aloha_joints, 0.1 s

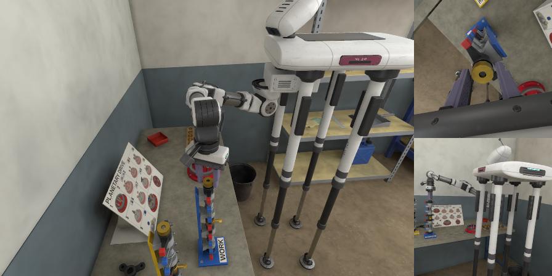R joints -27 109 -82 73 -74 103 31, 480 534 384, 0 0 -100, 95 -31 0, 40. Torso joints 656. Base. Camera 434 1014 845, 8 -84 -54, -100 -7 -3
[-0.477, 1.900, -1.429, 1.268, -1.296, 1.795, 0.545, 0.36, 0.656, 0.000, 0.000, 0.000]

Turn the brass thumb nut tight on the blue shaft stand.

[-0.479, 1.876, -1.397, 1.269, -1.325, 1.816, 0.054, 0.36, 0.656, 0.000, 0.000, 0.000]
